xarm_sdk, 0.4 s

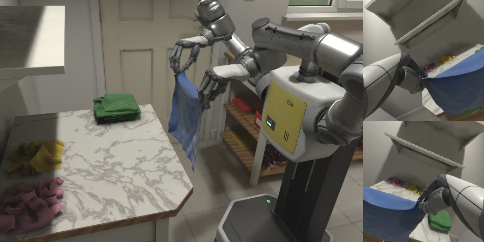R 482 -160 1064, 39 24 -89, 92 -11 38, 0, tips 18 45 133, 25 60 136, 6 62 136, -11 54 132. L 481 81 1053, 39 -8 -92, -92 -3 -39, 0, tips 18 -46 133, 26 -57 136, 6 -56 135, -11 -51 132. Base. Camera 841 865 1457, -30 -82 -49, -95 32 5
right.set_servo_cartesian([481.8, -160.2, 1063.7, 157.0, -15.5, 89.8])
right.set_gripper_position(0)
right.move_thumb(17.7, 45.1, 133.0)
right.move_index(25.2, 59.5, 135.6)
right.move_middle(6.0, 61.8, 136.0)
right.move_ring(-11.0, 54.5, 131.5)
left.set_servo_cartesian([481.3, 81.0, 1052.6, -157.2, -5.1, -90.5])
left.set_gripper_position(0)
left.move_thumb(18.0, -46.5, 132.7)
left.move_index(26.0, -57.3, 135.9)
left.move_middle(6.2, -55.8, 135.0)
left.move_ring(-11.4, -51.4, 131.6)
base.move(0.0, 0.0, 0.0)

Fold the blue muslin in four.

right.set_servo_cartesian([491.0, -160.6, 1040.1, 158.4, -15.5, 89.9])
right.move_thumb(18.9, 60.7, 126.7)
right.move_index(23.4, 48.4, 131.4)
right.move_middle(5.8, 54.4, 132.7)
right.move_ring(-11.0, 54.4, 131.5)
left.set_servo_cartesian([490.3, 81.6, 1029.2, -158.4, -4.9, -90.4])
left.move_thumb(19.0, -61.5, 126.7)
left.move_index(23.0, -45.6, 130.7)
left.move_middle(5.8, -50.8, 131.9)
left.move_ring(-11.4, -51.3, 131.6)
